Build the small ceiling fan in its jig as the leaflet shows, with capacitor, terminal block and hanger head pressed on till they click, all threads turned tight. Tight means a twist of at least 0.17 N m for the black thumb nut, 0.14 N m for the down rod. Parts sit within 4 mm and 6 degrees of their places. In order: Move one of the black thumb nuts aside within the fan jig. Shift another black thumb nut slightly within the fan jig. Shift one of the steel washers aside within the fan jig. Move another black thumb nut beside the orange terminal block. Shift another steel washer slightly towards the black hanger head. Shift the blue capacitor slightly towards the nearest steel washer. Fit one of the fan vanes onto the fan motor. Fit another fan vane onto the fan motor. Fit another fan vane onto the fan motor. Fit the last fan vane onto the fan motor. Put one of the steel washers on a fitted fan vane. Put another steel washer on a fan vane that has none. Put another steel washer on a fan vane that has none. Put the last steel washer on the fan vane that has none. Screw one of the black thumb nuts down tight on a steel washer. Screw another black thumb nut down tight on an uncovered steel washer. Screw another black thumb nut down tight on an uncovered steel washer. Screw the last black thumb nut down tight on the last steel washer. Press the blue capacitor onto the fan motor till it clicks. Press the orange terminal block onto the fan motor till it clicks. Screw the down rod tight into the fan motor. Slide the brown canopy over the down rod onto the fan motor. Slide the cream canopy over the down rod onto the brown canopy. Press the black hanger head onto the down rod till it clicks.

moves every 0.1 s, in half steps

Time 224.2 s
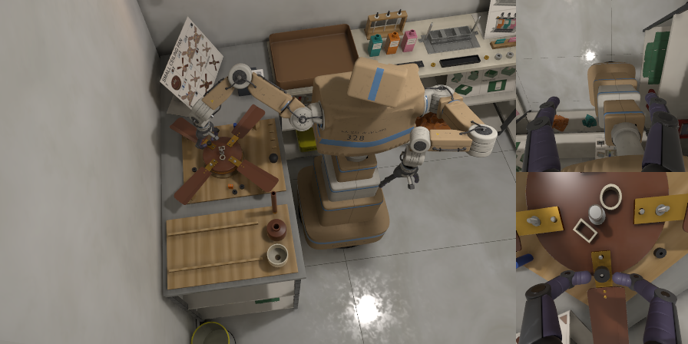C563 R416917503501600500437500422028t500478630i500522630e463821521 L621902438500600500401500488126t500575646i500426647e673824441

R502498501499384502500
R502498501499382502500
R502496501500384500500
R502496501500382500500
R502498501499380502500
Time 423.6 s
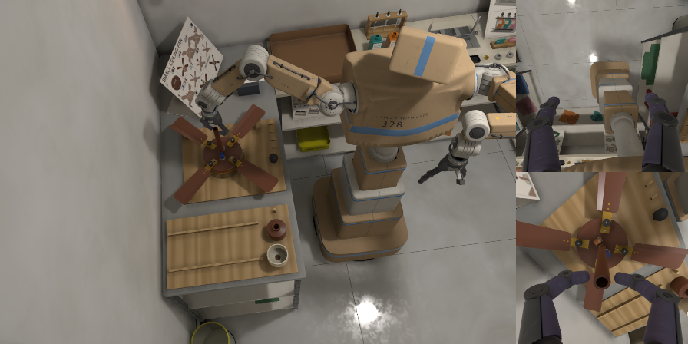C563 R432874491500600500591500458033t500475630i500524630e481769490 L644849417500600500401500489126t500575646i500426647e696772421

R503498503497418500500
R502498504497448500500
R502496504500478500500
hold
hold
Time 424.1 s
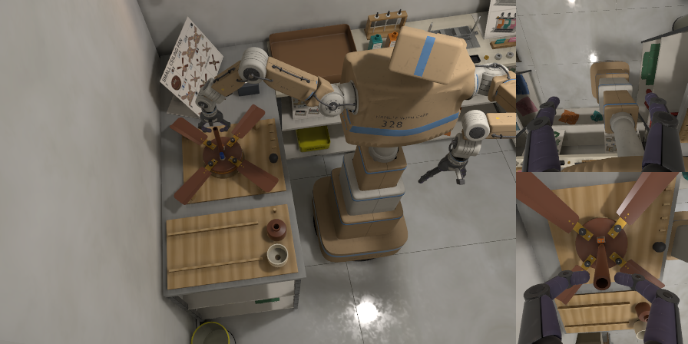C563 R432874491501600500600499499033t500475630i500524630e481768487 L644849417500600500401500489126t500575646i500426647e696772421

hold
R502496501499504502500t500505500i500495500
R502498501499508502500
R503498503500516500500i500495500
R503496503500526500500t500502500i500495500
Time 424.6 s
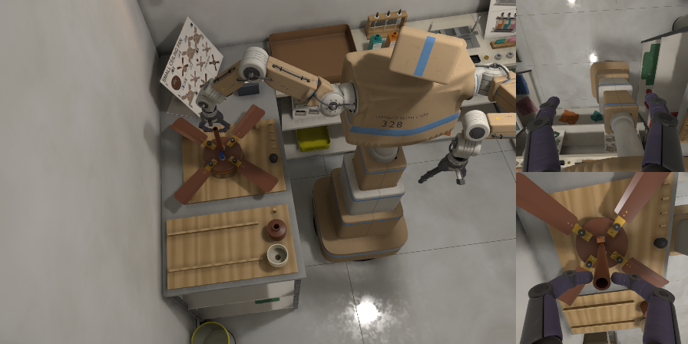C563 R432874491500600500599500490023t500480630i500519630e481768488 L644849417500600500401500489126t500575646i500426647e696772421

R500496503500548500500t500502500i500495500
R500498503500572500500t500503500i500495500
R502498501500594500500t500503500i500501500
R502496501500610500500t500499500i500499499
R502498501500618500500t500505497i500488494
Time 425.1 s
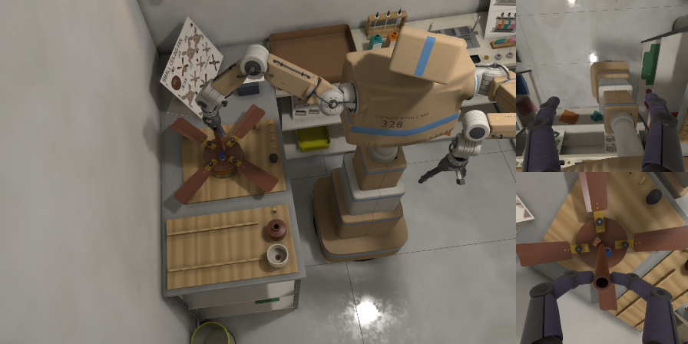C563 R432874491500600500561500421019t500482630i500518631e481770493 L644849417500600500401500489126t500575646i500426647e696772421

R503498503500618500500t500512493i500479488
R503496503500616500500t500516490i500474483
R502496504500612500500
R503496503500594500500t500517490i500474483
R503496503500574500500
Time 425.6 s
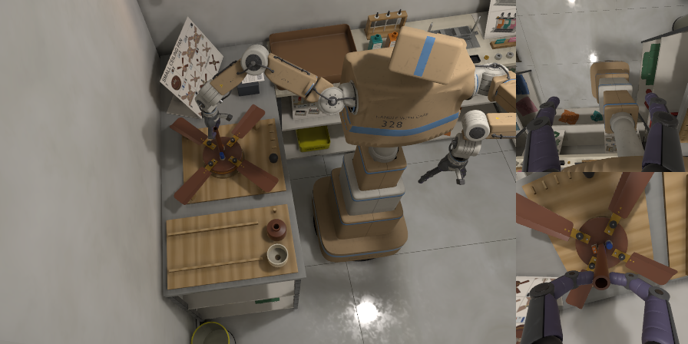C563 R432874491500600500470500405016t500483630i500515630e482775499 L644849417500600500401500489126t500575646i500426647e696772421

R503496503500562500500
R503496503500558500500
R503496503500544500500
R502496504500528500500
R502496504500522500500
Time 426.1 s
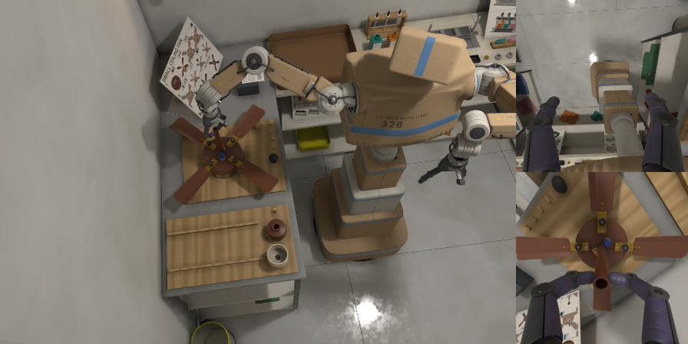C563 R432874491500600500435500424015t500483630i500515630e482778501 L644849417500600500401500489126t500575646i500426647e696772421

R503498503500500500500
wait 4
Rt500516490i500475484
R503496503t500508495i500487493
R503494503t500499500i500499500
Rt500497500i500502500
R503490503t500496500i500504500
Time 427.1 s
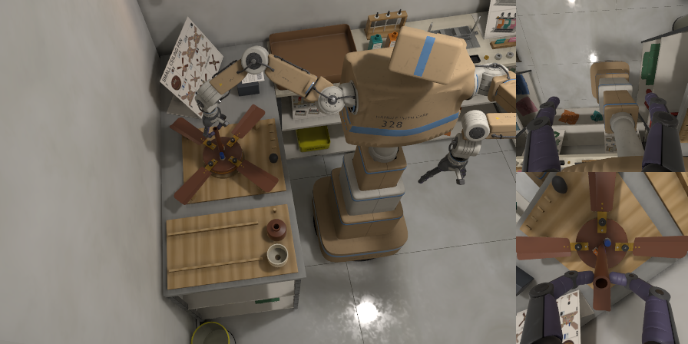C563 R432874491500600500436500423019t500481630i500517631e482777501 L644849417500600500401500489126t500575646i500426647e696772421

R503472503t500492500i500508499
R502454501t500495500i500508499
R502446501i500505500
R502448501i500501500
R503468503
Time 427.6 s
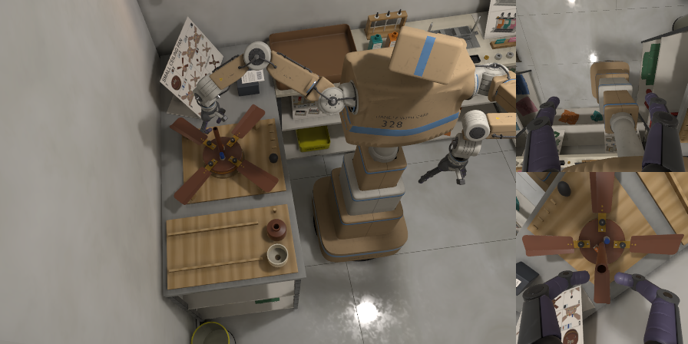C563 R432863491500600500436500423033t500475630i500525630e484771501 L644849417500600500401500489126t500575646i500426647e696772421

hold
hold
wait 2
R503496503
Rt500498502i500502502
Rt500488511i500512511
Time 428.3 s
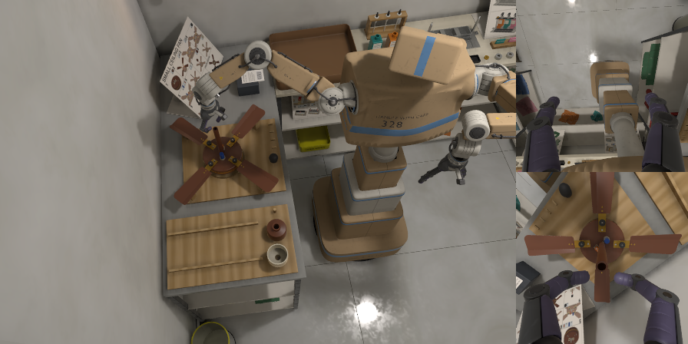C563 R432862491500600500436500423033t500475631i500525631e484771500 L644849417500600500401500489126t500575646i500426647e696772421

Rt500473516i500530517
Rt500464513i500537513
Rt500468505i500531505
Rt500479500i500522500
Rt500489499
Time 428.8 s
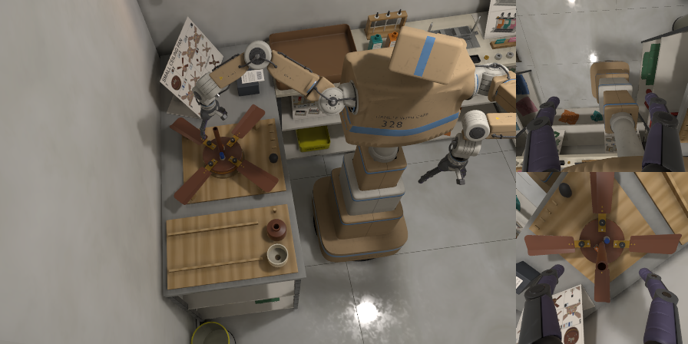C563 R432862491500600500436500423122t500431647i500569647e484771500 L644849417500600500401500489126t500575646i500426647e696772421

Rt500495499i500505499
hold
R509498492500492503500t500512500i500488500
R521498476502478504500
R535498454503460505500t500511499i500490499
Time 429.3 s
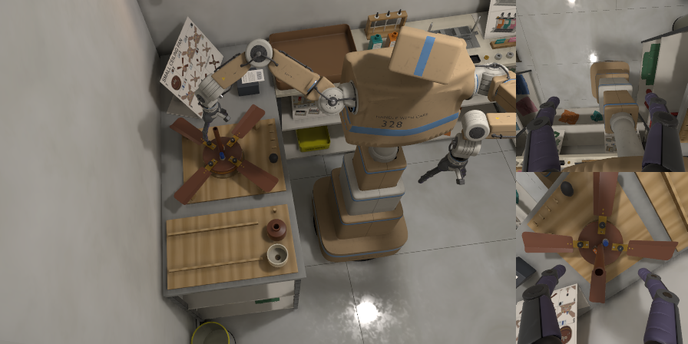C563 R434863487498600501445500416109t500437647i500563647e485769501 L644849417500600500401500489126t500575646i500426647e696772421

R549500434505442510500t500507499i500490499
R561502418505430512500t500505500i500489500
R569506409502420515500t500505500i500488500
R571510403500416516500t500506500i500488500
R573512404498416514500t500507500i500488500
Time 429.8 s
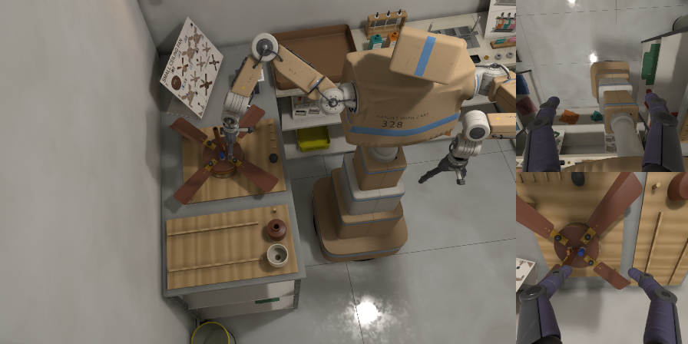C563 R450865463484599498512500401083t500447646i500546647e489763501 L644849417500600500401500489126t500575646i500426647e696772421

R572514406495416514500t500508500i500488500
R567518408494416513500t500508500i500489500
R567520408489418512500t500508500i500495500
R569524409488418511500t500508500i500496500
R569530406486416509500t500508500
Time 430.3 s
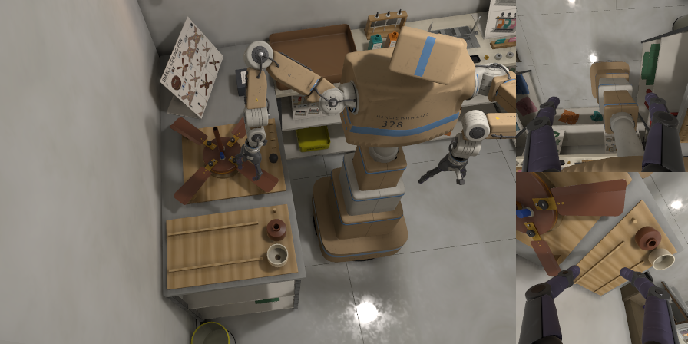C563 R468871437482596477579500438059t500460646i500535647e484767496 L644849417500600500401500489126t500575646i500426647e696772421

R566536409485418508500t500502500i500494499
R565542411485420505500t500512498i500479495
R562550411485422502500t500505499i500494499
R558562415485426502500t500502500i500506501
R556576421484428500500
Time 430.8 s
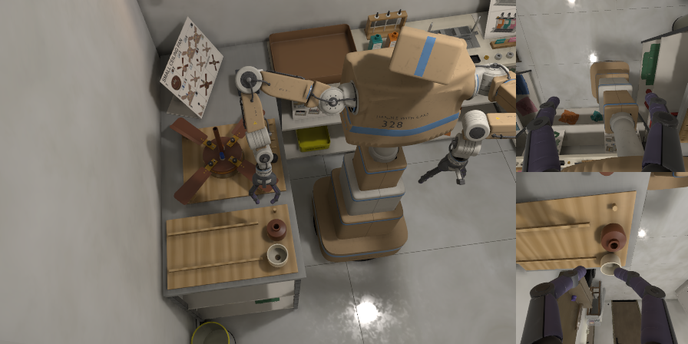C563 R485886411503591458600500506045t500467646i500528646e475782484 L644849417500600500401500489126t500575646i500426647e696772421

R548586433487438499500
R535594451490456499500
R522588472494472498500
R511570488496486499500
R504546498497494500500
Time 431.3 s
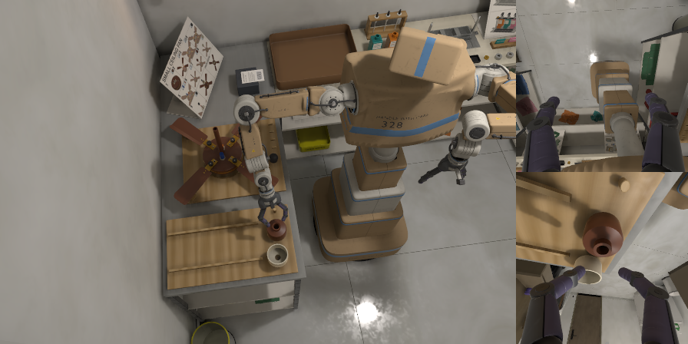C563 R492908401518588455593500537050t500466646i500533646e472800466 L644849417500600500401500489126t500575646i500426647e696772421

R500518503
hold
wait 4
R502498501
hold
R500498503
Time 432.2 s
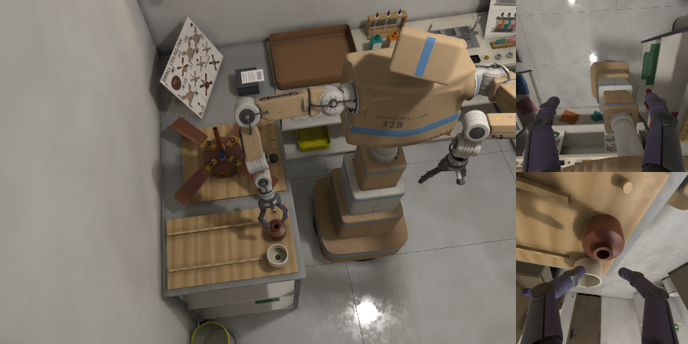C563 R492910401518588455593500537050t500466646i500533646e472802464 L644849417500600500401500489126t500575646i500426647e696772421

R500496503
hold
R502500501
R503516503
R505532504
R505536504
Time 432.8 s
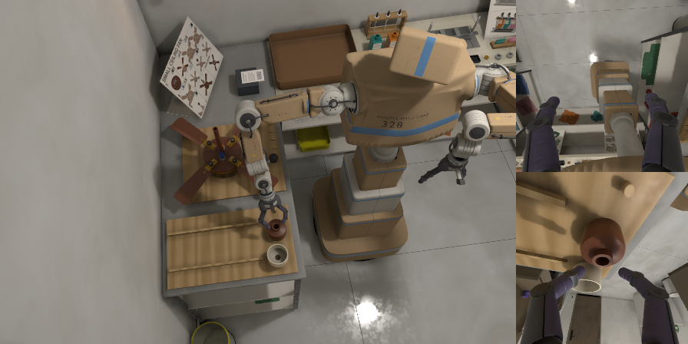C563 R492914401518588455593500537050t500466646i500533646e472804462 L644849417500600500401500489126t500575646i500426647e696772421

R502532504
R502522504
R503512503
R502504501
hold
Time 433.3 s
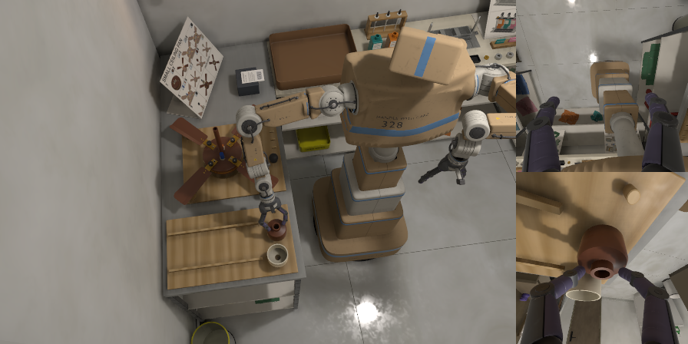C563 R492920401518588455593500537050t500466646i500533646e473808460 L644849417500600500401500489126t500575646i500426647e696772421

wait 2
Rt500505500i500495500
hold
Rt500505500
Rt500505500i500495500
Rt500505500
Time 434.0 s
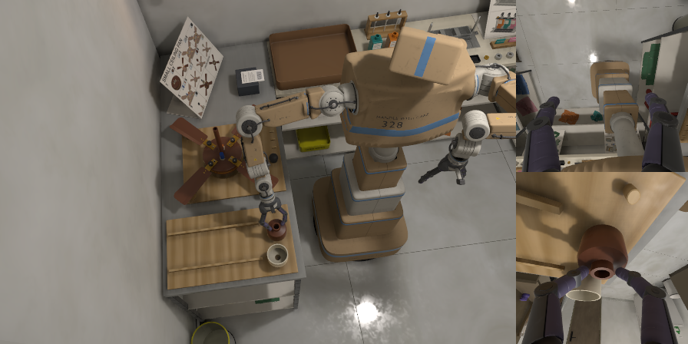C563 R492919401518588455593500537038t500473646i500528646e473808459 L644849417500600500401500489126t500575646i500426647e696772421

Rt500505500i500496500
Rt500505500i500496500
Rt500502499
Rt500508497i500487496
Rt500514495i500479492
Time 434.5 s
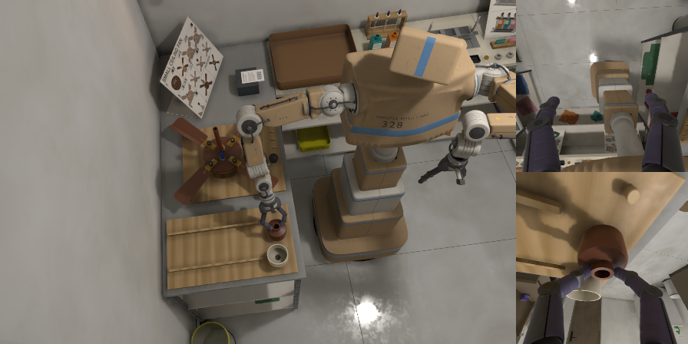C563 R492919401518588455593500537031t500477646i500524646e473808459 L644849417500600500401500489126t500575646i500426647e696772421

R502496501502500501500t500516494i500476491
Rt500516494
R503496503500500500500
hold
hold
hold
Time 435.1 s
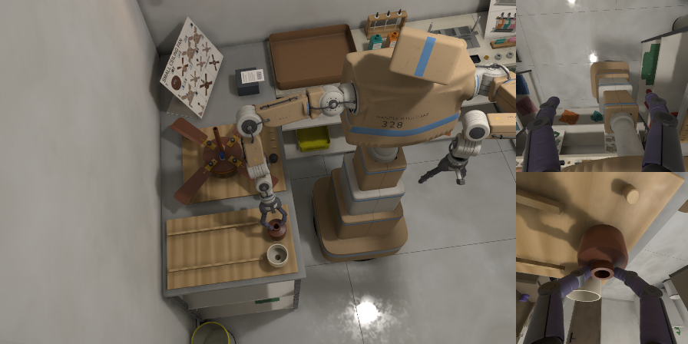C563 R492919401518588456593500537029t500477645i500523646e473808459 L644849417500600500401500489126t500575646i500426647e696772421

R502476501
R500452503
R495422506
R491394508500502500500
R476376516500504500500e499430571
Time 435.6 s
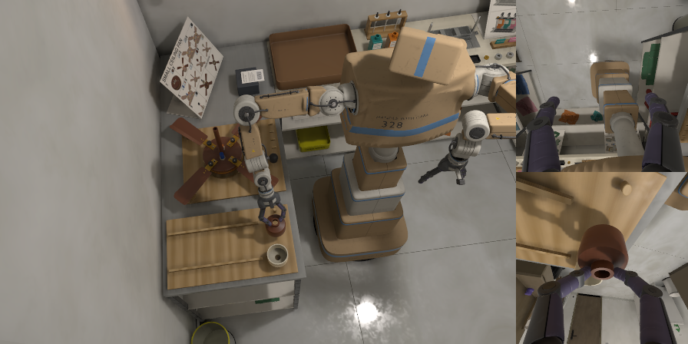C563 R491904402517588455593500536029t500477645i500523646e472798467 L644849417500600500401500489126t500575646i500426647e696772421

R459366525500506500500
R443372538500508497500
R428378549500510497500
R419392559500512500500
R414404568500514500500
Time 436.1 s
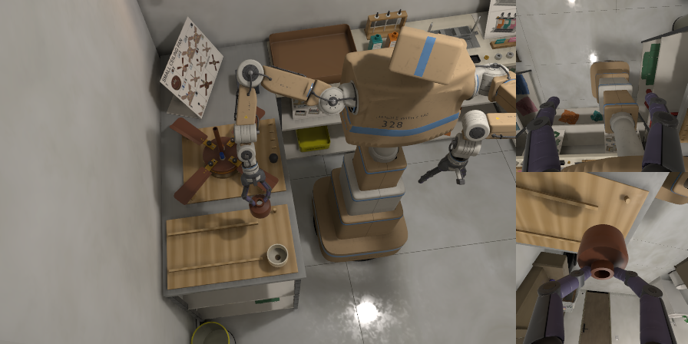C563 R475872412513588454596500528029t500477645i500523646e477778490 L644849417500600500401500489126t500575646i500426647e696772421

R408414581500516500500
R412426588498516499500
R412432601498518499500e536474553
R419444607500518500500
R424454614500518500500
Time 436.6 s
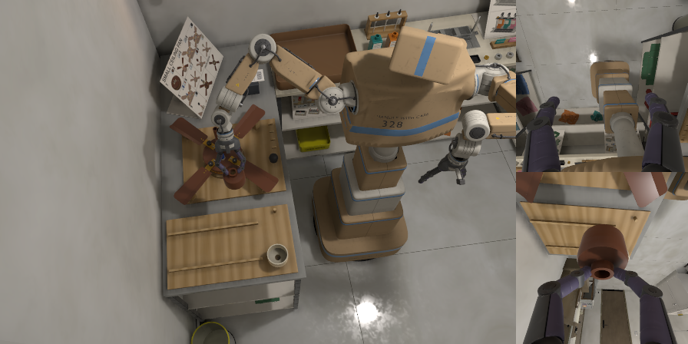C563 R451854437506587451599500513029t500477645i500523646e488768505 L644849417500600500401500489126t500575646i500426647e696772421

R432460621500520500500
R444468619500518500500
R458476612500516500500
R466484600502514501500e507536535
R475488590502512501500e496564541
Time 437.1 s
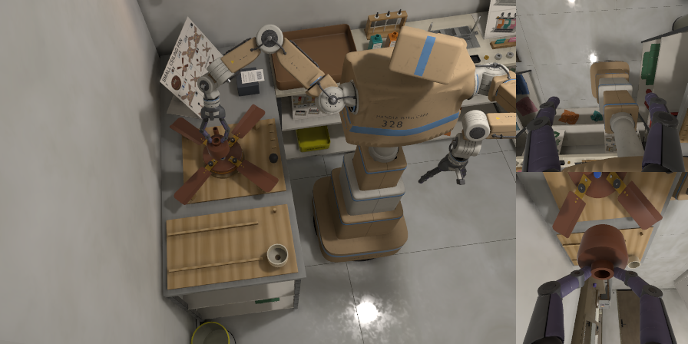C563 R436846467498587451600500497029t500477645i500523646e494769515 L644849417500600500401500489126t500575646i500426647e696772421

R484492579500510500500e495552527
R487494576500510500500e494530510
R490498581501510498500e495518503
R492502586503510500500e494508498
R496528565503508500500e493520502
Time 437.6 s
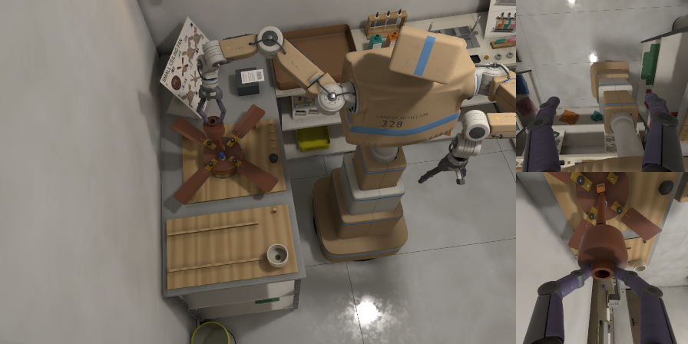C563 R432846489493587451599500487029t500477645i500523646e494777520 L644849417500600500401500489126t500575646i500426647e696772421

R499558528
R500566506
R502554501
R503528500
hold
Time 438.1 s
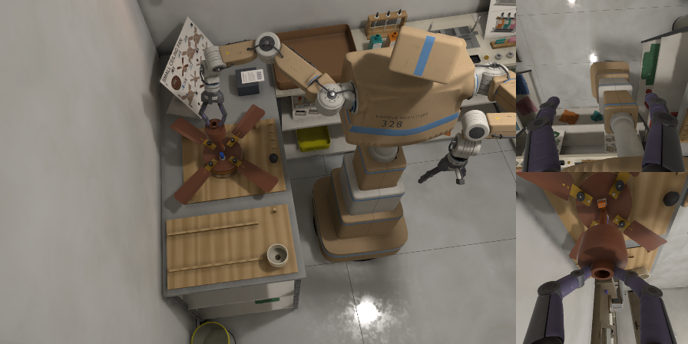C563 R431860492493587451599500485029t500477645i500523646e493786521 L644849417500600500401500489126t500575646i500426647e696772421

R503498503
hold
hold
R502500501
R502506501
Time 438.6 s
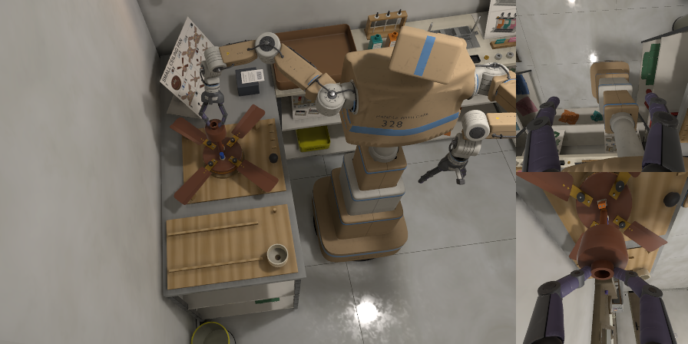C563 R431860492493587452599500485029t500477645i500523646e492786521 L644849417500600500401500489126t500575646i500426647e696772421

R503508500
R503508500
R503508500
R502508501
R503508503
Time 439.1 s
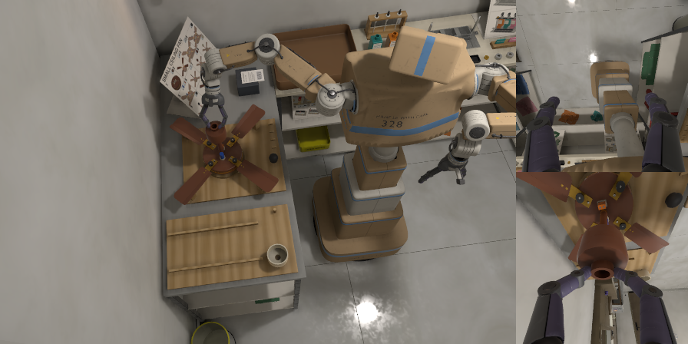C563 R431864492493587451599500485029t500477645i500523646e492788521 L644849417500600500401500489126t500575646i500426647e696772421

R503508503
R503508503
R502506501
hold
hold
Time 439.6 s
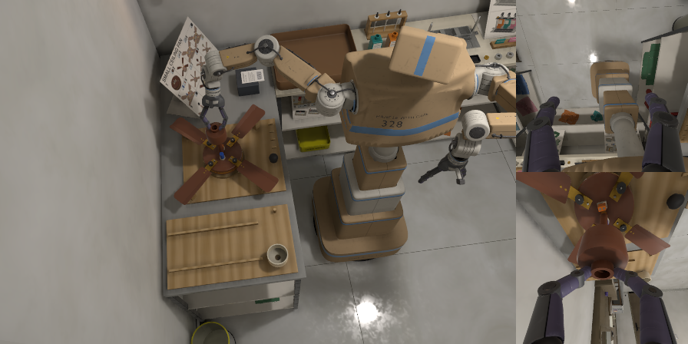C563 R431866492493587452599500485029t500477645i500523646e492789521 L644849417500600500401500489126t500575646i500426647e696772421

R504496501
hold
hold
R502514501
R502532501
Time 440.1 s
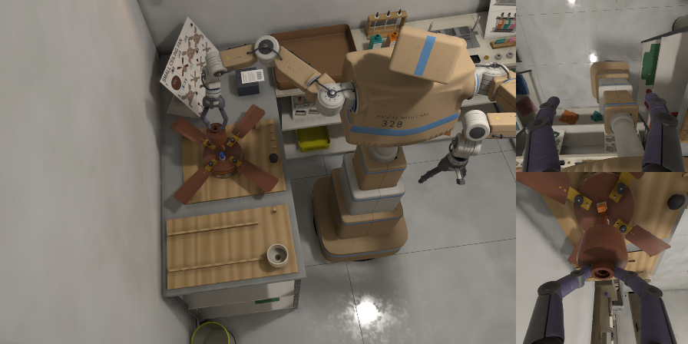C563 R431868492493587452599500485029t500477645i500523646e492790522 L644849417500600500401500489126t500575646i500426647e696772421

R502548501
R503560503
R504572501
R504578501
R502578501
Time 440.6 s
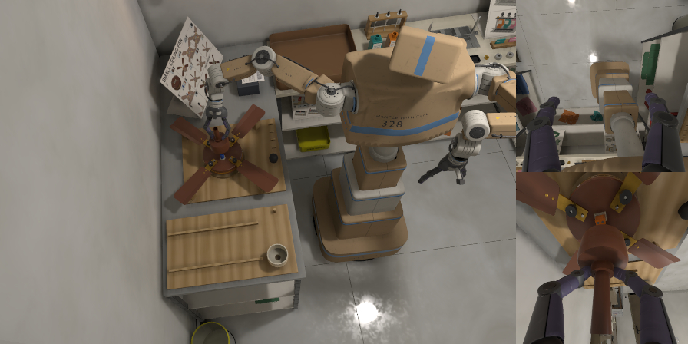C563 R432887492493587451599500485029t500477645i500523646e489801520 L644849417500600500401500489126t500575646i500426647e696772421

R502570501
R503554503502500501500
R503540503
R502528501
R502520501
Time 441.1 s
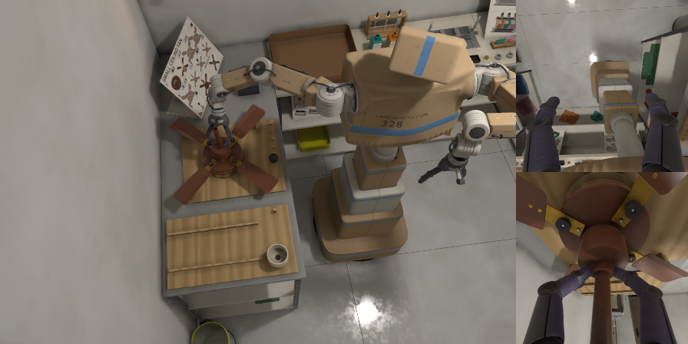C563 R432900492493587451599500486029t500477645i500523646e487811516 L644849417500600500401500489126t500575646i500426647e696772421

R502514501
R502508501
hold
hold
R504496501
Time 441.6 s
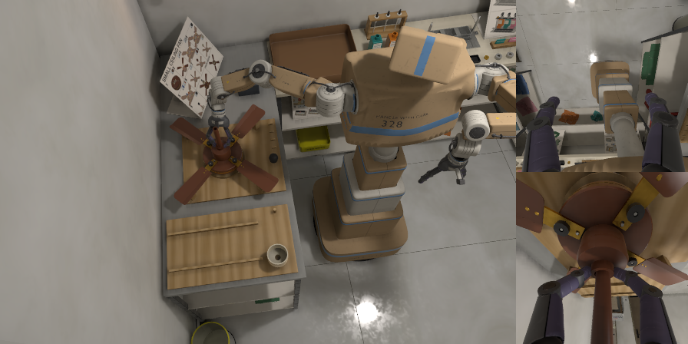C563 R431903492493587452599500486029t500477645i500523646e487813515 L644849417500600500401500489126t500575646i500426647e696772421

hold
hold
hold
hold
hold
R504496501
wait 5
